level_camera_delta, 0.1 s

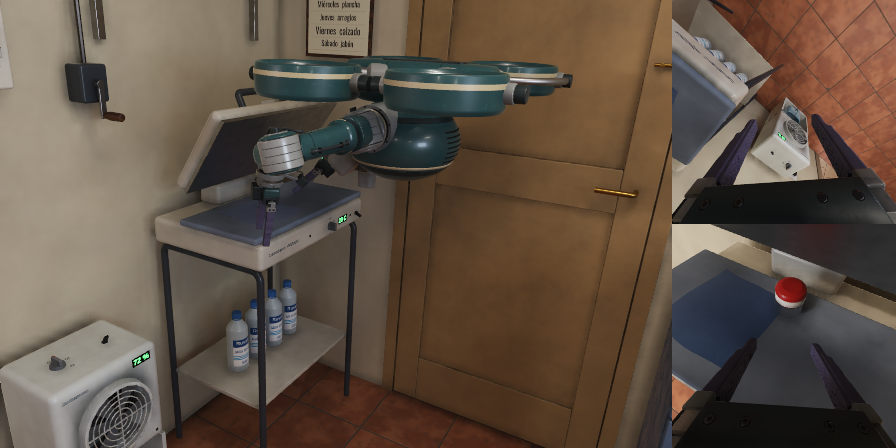R -111 495 1765, -72 69 9, 12 -1 99, 80. L -172 487 1287, -14 98 10, 31 14 -94, 80. Camera 1456, 1 33 94, 100 -3 0

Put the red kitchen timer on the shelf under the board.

R471503506501505515500 L500500500
